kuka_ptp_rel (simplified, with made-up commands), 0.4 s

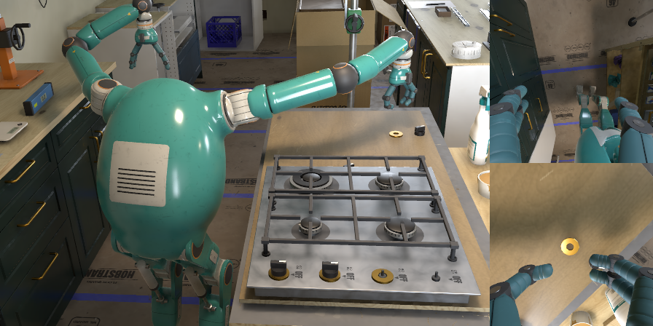R joints 96 101 -66 46 99 -100 11, 428 -703 118, 0 0 -100, 76 -65 0, 48, tips 0 -33 130, 12 32 131, -12 32 131. L joints 121 78 -55 104 -66 115 -29, 446 242 231, 0 1 -100, 0 -100 -1, 126, tips 0 75 145, 12 -74 147, -12 -74 147. Torso joints 387. Base. Camera -1494 -724 868, 85 26 -45, 27 -96 -5

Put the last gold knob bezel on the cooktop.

R: PTP_REL {A1 -5.25, A2 1.37, A3 -0.97, A4 3.53, A5 4.38, A6 4.85, A7 1.19}
R: GRIP(48.9)
